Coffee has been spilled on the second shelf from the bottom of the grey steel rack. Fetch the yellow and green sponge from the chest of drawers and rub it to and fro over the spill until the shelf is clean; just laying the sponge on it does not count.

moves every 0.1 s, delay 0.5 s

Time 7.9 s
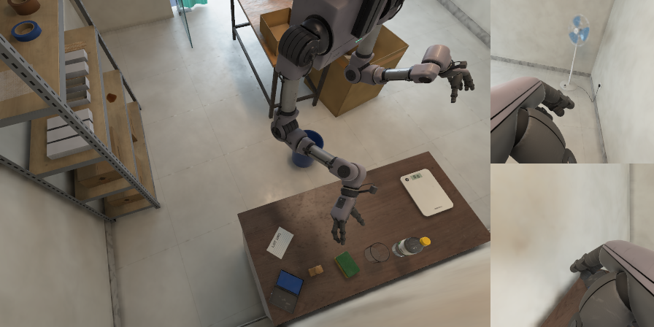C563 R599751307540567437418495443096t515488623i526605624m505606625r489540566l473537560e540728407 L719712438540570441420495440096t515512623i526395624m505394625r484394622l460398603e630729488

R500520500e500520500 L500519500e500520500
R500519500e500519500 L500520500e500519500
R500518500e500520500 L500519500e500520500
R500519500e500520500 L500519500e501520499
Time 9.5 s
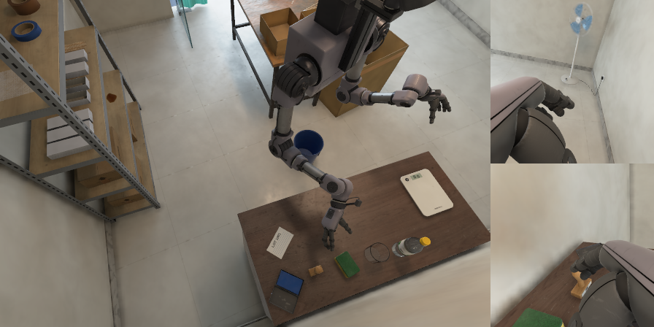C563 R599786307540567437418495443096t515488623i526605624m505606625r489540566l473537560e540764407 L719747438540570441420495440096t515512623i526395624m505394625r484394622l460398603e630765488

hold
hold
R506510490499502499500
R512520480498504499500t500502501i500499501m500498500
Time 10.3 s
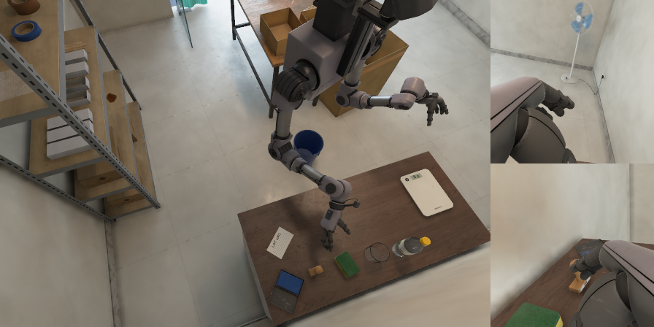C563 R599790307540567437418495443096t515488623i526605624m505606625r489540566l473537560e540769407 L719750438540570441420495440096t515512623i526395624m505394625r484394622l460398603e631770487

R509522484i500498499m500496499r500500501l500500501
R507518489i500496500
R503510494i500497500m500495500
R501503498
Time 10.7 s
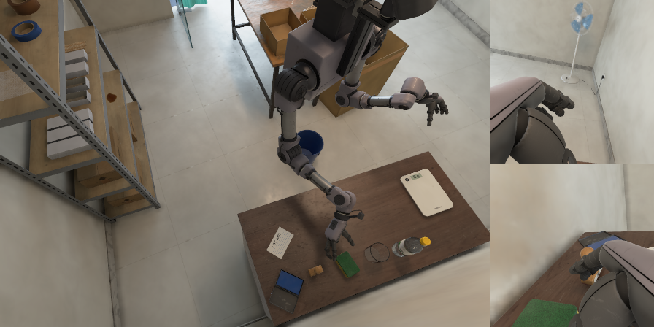C563 R605800296536563432414494449096t515490624i526601626m505605625r489540566l473537559e552766400 L719750438540570441420495440096t515512623i526395624m505394625r484394622l460398603e631770487

hold
Rt500503501i500497500m500496500r500500499l500500499
Rt500516502i499490501m500490500r500500497l500500497
Rt500499499i500498500m500499500r500500501l500499500
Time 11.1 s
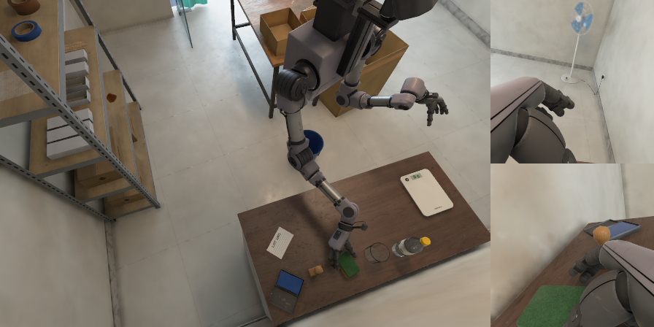C563 R609810288534561429412494452088t515496625i525598625m505600625r489540566l473538560e561762393 L719751438540570441420495440096t515512623i526395624m505394625r484394622l460398603e631770487

Rt500499498i500498499m500498500r500500501l500500501
Rt500497497i500497499m500498500
Rt500505499i499492500m500492500
Rt500510500i499494500m500489500
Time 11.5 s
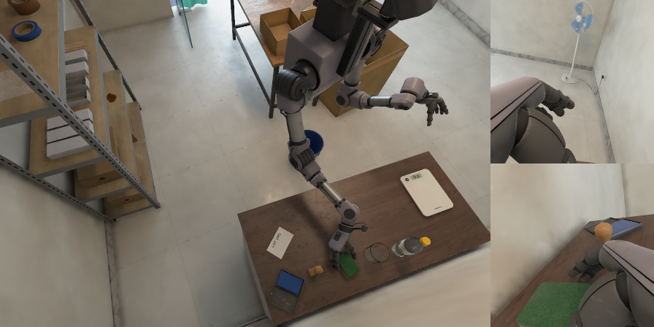C563 R610811287534562429412494452084t515497625i525596626m505596625r489540566l473538560e562761392 L719751438540570441420495440096t515512623i526395624m505394625r484394622l460398603e631770487

Rt500510500i500495500m500495500
Rt500504500i500496500m500495500
Rt500504500i500496500
Rt500504500
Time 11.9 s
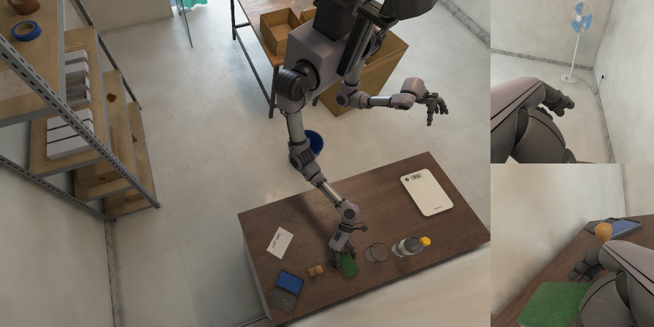C563 R610811287534562429412494452075t515501625i524591625m505591625r489540566l473538560e562761392 L719751438540570441420495440096t515512623i526395624m505394625r484394622l460398603e631770487

Rt500516499i499493500m500493499r500500499l500500498
Rt502532494i499485498m500485496r500500497
Rt503539490i498481497m500481495l500500497
R500499501i499482496m500481495r500500497
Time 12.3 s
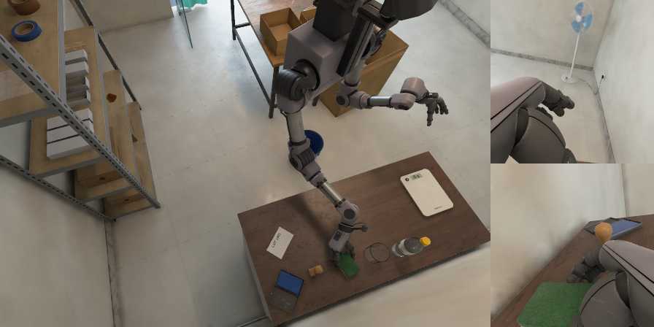C563 R610811287534562429412494452059t515509624i524584625m505584625r489540566l473538560e562761392 L719751438540570441420495440096t515512623i526395624m505394625r484394622l460398603e631770487

R498492503t501520495i499488498m500486498r500500497l500500498
R497483506t499508498i499493499m500491499l500500498
R495472509t499504500i500496500m500494500r500500497l500500498
R493465513t499503500r500500497l500500498
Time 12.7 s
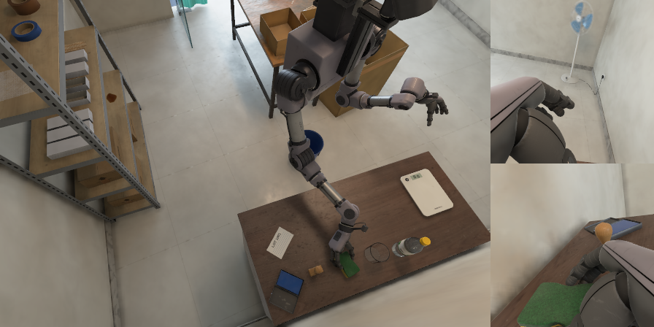C563 R610811287534562429412494452046t515518624i523578625m505579625r489540565l473538558e562761392 L719751438540570441420495440096t515512623i526395624m505394625r484394622l460398603e631770487

R488465522t500503500i500498500m500495499l500501498
R484468531499499499500t500503499i500498500m500495499r500501498l500501498
R480480539t500504499m500496499
R478487544498499499500t500504499i500498500r500501501l500501500
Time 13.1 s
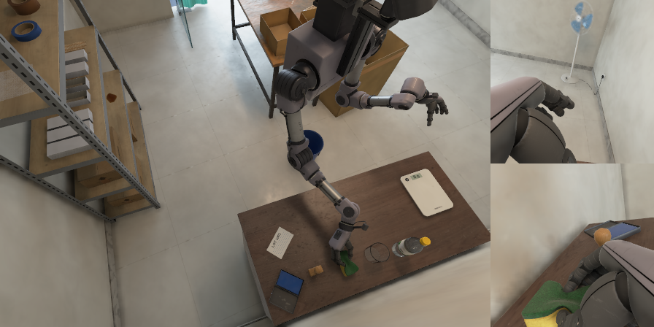C563 R609807289534562429412494452023t517530623i522568624m505570624r489540561l473538556e560763394 L719751438540570441420495440096t515512623i526395624m505394625r484394622l460398603e631770487

R477492546498499499500i500498500m500496499r500500502l500500502
R477494546498499499500t500505500r500500503
R477495545499499499500i500498500m500497500r500499503l500499503
R478495545499499499500r500499503
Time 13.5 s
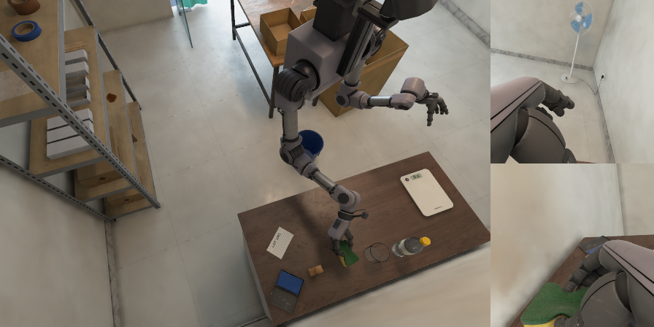C563 R604792298535562429412495452032t515523625i522569625m505570625r489540559l473539553e551767403 L719751438539570441420495440096t515512623i526395624m505394625r484394622l460398603e631770487

R478495546498499499500t500507499i500498500l500499502
R478495544r500500502
R480495539499499500500t500506499l500500501
R484496532499499500500l500500501
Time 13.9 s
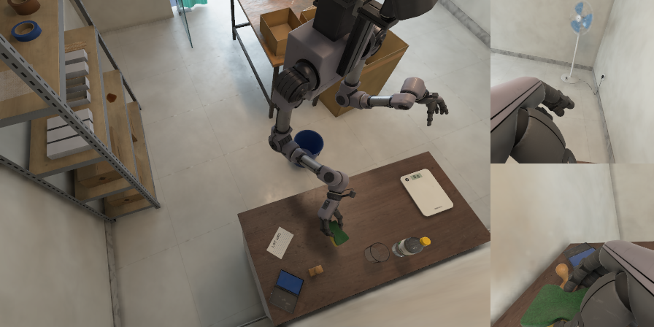C563 R594787318537560429413495451036t515519625i522570625m505571626r488541560l473539554e539770422 L719751438539570441420495440096t515512623i526395624m505394625r484394622l460398603e631770487

R491498518499499499500r500500501
R498499506
Rl500500501
hold
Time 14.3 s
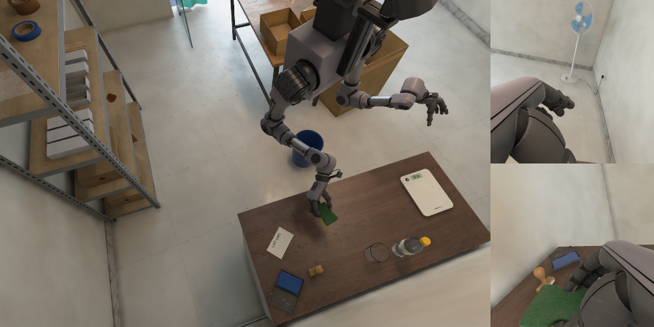C563 R585785338539558428414495449038t515518625i523570626m505572627r489540563l473538557e530767445 L719751438539570441420495440096t515512623i526395624m505394625r484394622l460398603e631770487

R500501500i500498499
B499499499
B495497495
B488494487
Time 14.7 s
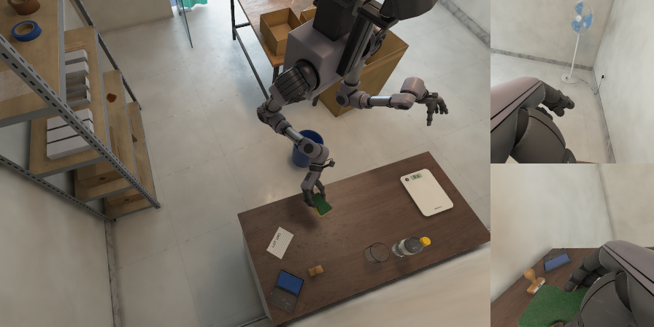C563 R580783347540557428415495448039t514517625i523570626m505572627r489540564l473538558e527763456 L719751438539570441420495440096t515512623i526395624m505394625r484394622l460398603e631770487

B479490477
B470486468
B462483460
B455480452
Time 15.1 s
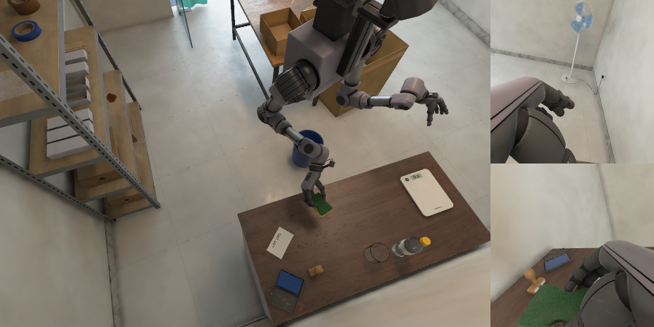C563 R580783347540557428414495448039t514517625i523570626m505572627r489540564l473538559e527763456 L719751438540570441420495440096t515512623i526395624m505394625r484394622l460398603e631770487

B449478445
R498500501 B445476441
B441475438
B439474436
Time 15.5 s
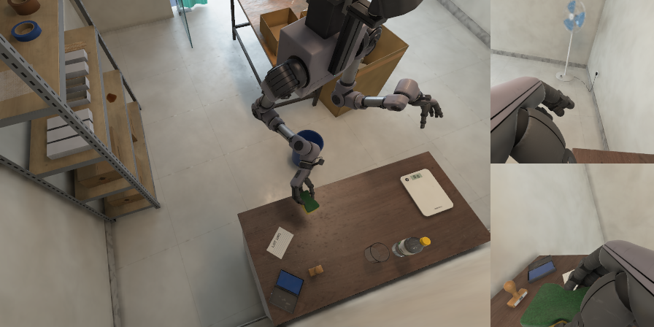C563 R564783351536557426411495454039t514517625i523571625m505572627r489540564l473538559e518763463 L709750432536570439416495445096t515512623i526395624m505394625r484394622l460398603e623770488

B439474435
B438474434
B440475437
B445476441
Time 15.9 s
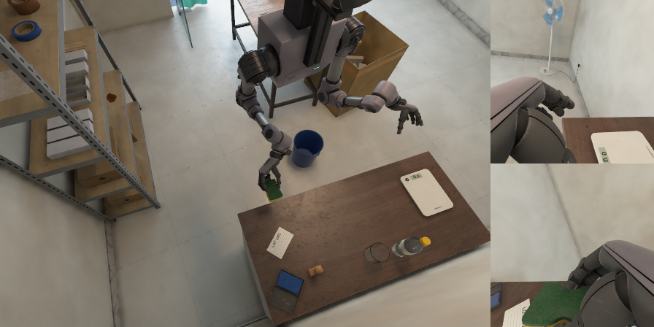C563 R524783367523557421405496469039t514517625i523571625m505572627r489540564l473538559e496763485 L680750423525571434409495460096t515512623i526395624m505394625r484394622l460398603e605770491

B448477444
B453480450
B460483457
B468485465
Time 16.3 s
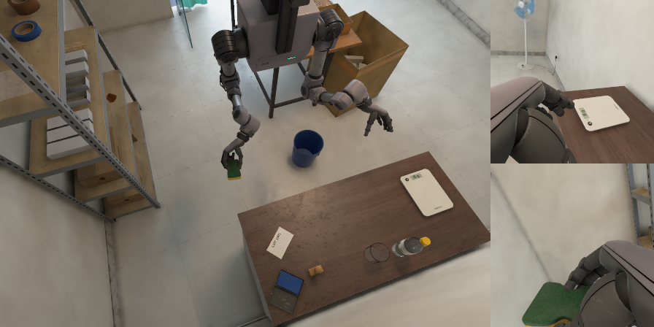C563 R479783395507557418401496489039t514517625i523571625m505572627r489540564l473538559e476763516 L643751419512571430402495479096t515512623i526395624m505394625r484394622l460398603e583770501

B477489475
B486493484
B493496493
B497495495
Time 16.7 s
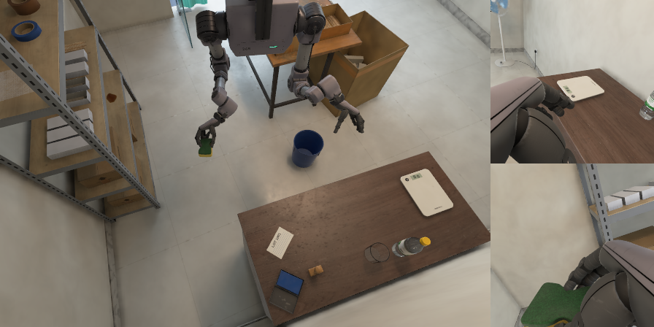C563 R446783425493557418400495505039t514517625i523571625m505572627r489540564l473538559e464763545 L612751421499571429400495496096t515512623i526395624m505394625r484394622l460398603e567770512

B495489488
B491480477
B486470467
B482463458
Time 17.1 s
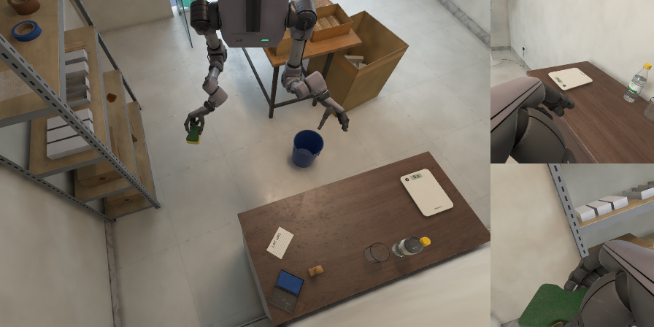C563 R432783442486557419401495514039t514517625i523571625m505572627r489540564l473538559e460763560 L597751424493571429400495504096t515512623i526395624m505394625r484394622l460398603e560770518

B478457451
B474451444
B472446440
B470443435
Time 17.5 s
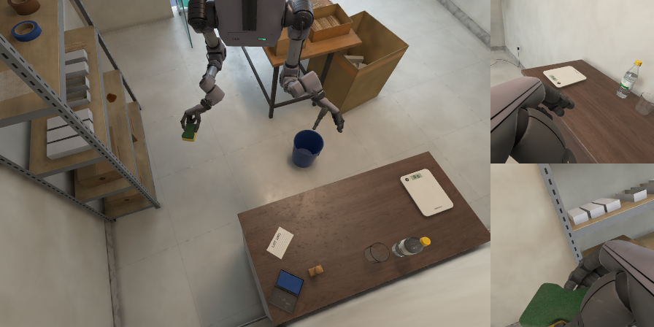C563 R425783447483557420402496518039t514517625i523571625m505572627r489540564l473538559e456763564 L589750422491570430400495508096t515512623i526395624m505394625r484394622l460398603e555770518

B469442433
B469441432
B469440432
B470443435
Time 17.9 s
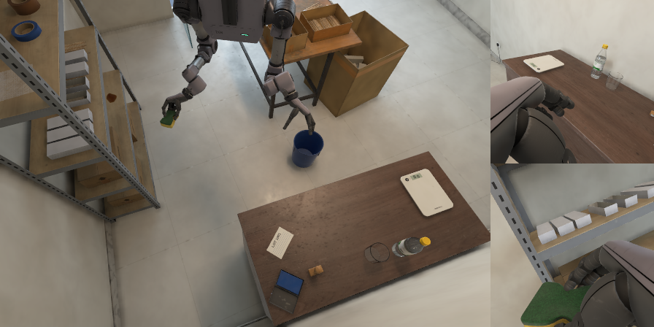C563 R394783470471557423405496532039t514517625i523571625m505572627r489540564l473538559e443763581 L553750422481571432403495523096t515512623i526395624m505394625r484394622l460398603e533770522

B471445437
B474451443
B477456449
B480463457
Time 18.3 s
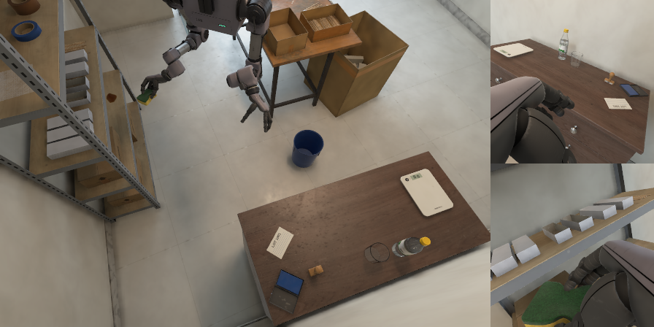C563 R357783510456557431414496551039t514517625i523571625m505572627r489540564l473538559e428763608 L503750430467571437409495542096t515512623i526395624m505394625r484394622l460398603e504770531

B482471465
B486480474
B491487484
hold
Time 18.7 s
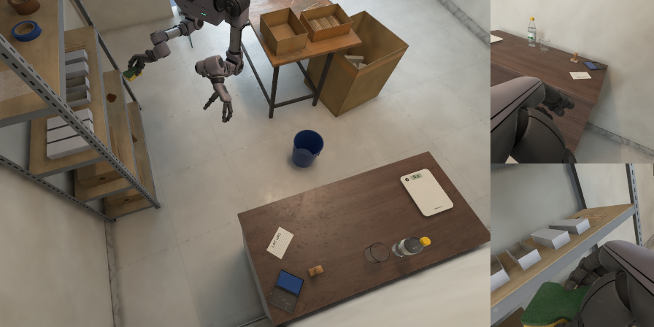C563 R331783553444557440425495566039t514517625i523571625m505572627r489540564l473538559e419763636 L459751447456571445419495558096t515512623i526395624m505394625r484394622l460398603e480770546

hold
hold
hold
hold
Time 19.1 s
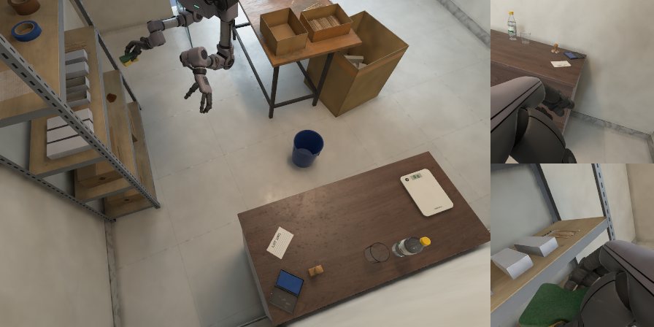C563 R321783580437557447433495574039t514517625i523571625m505572627r489540564l473538559e418763653 L436751460450571450426495567096t515512623i526395624m505394625r484394622l460398603e468770556

hold
hold
hold
R500502500 L500502500
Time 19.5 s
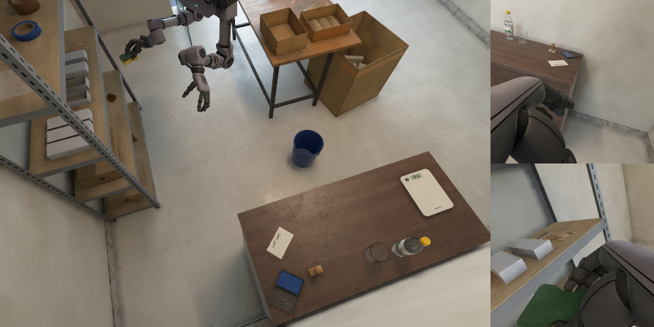C563 R321783582437557448434496575039t514517625i523571625m505572627r489540564l473538559e418763654 L435750461449570451427495568096t515512623i526395624m505394625r484394622l460398603e468770557

R500505500e500506500 L500505500e500506500
R500509500e500511500 L500509500e499511499
R500513500e500514500 L500513500e499514499
R500516500e500517500 L500516500e500517500
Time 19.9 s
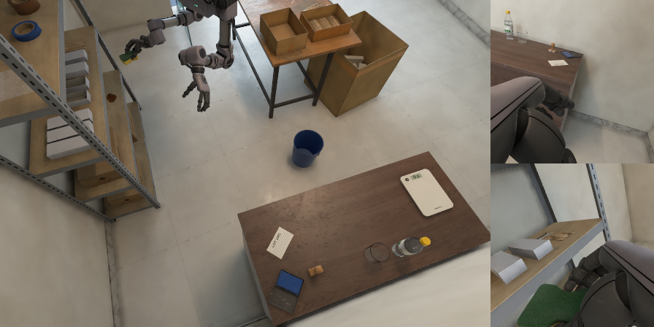C563 R321783582437557448434495575039t514517625i523571625m505572627r489540564l473538559e418763654 L435751461449570451427495568096t515512623i526395624m505394625r484394622l460398603e468770557

R500520500e500520500 L500520500e500520500
R500523500e500521500 L500523500e501521501
R500526500e500520500 L500526500e503521503
R500525500e500520500 L500525500e502521503
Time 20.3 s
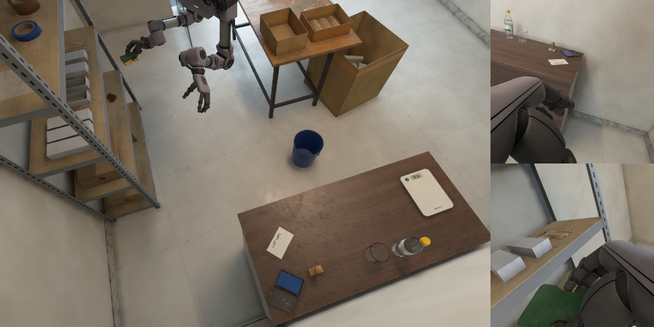C563 R321786583437557448434495575039t514517625i523571625m505572627r489540564l473538559e418766654 L435753461449570451427495568096t515512623i526395624m505394625r484394622l460398603e468772557

R500520500e500520500 L500520500e500520500
R500519500e500520500 L500519500e499520500
R500519500e500520500 L500519500e500520500
R500520500e500520500 L500520500e500520500
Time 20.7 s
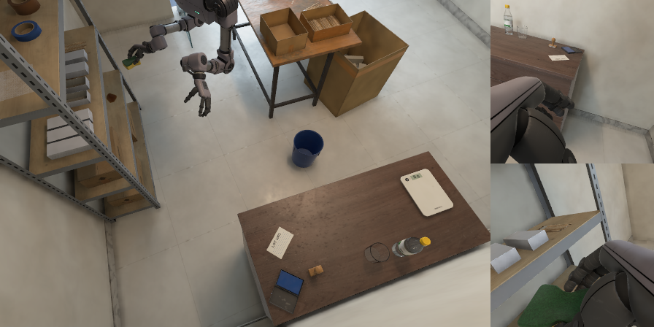C563 R321795582437557448434495575039t514517625i523571625m505572627r489540564l473538559e418774654 L435762461449570451427495568096t515512623i526395624m505394625r484394622l460398603e468781558

R500521500e500520500 L500521500e500520500
R500519500e500520500 L500520500e500520500
R500521500e500521500 L500521500e500521500
R500520500e500521500 L500520500e500521500
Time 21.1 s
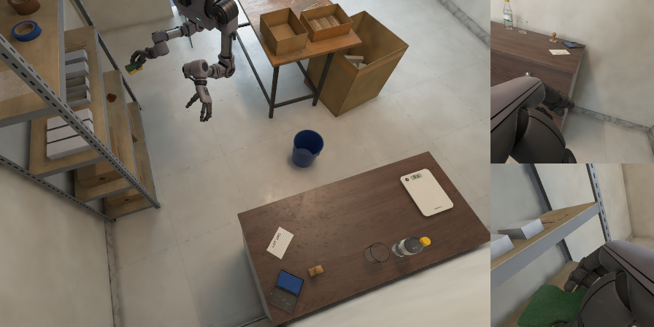C563 R321805582437557448434495575039t514517625i523571625m505572627r489540564l473538559e418783654 L435772461449570451427495568096t515512623i526395624m505394625r484394622l460398603e469790558

R500519500e500520500 L500519500e499520499
R500520500e500520500 L500520500e500520500
R500521500e500520500 L500520500e500521500
R500519500e500520500 L500519500e499520499
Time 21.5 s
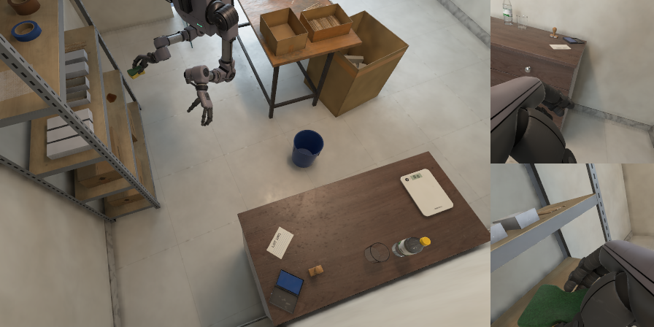C563 R321814582437557448434495575039t514517625i523571625m505572627r489540564l473538559e418792654 L435781461449570451427495568096t515512623i526395624m505394625r484394622l460398603e469799559

R500520500e500520500 L500520500e500520500
R500520500e500520500 L500521500e500520500
R500521500e500520500 L500521500e500521501
R500520500e500520500 L500520500e500520500
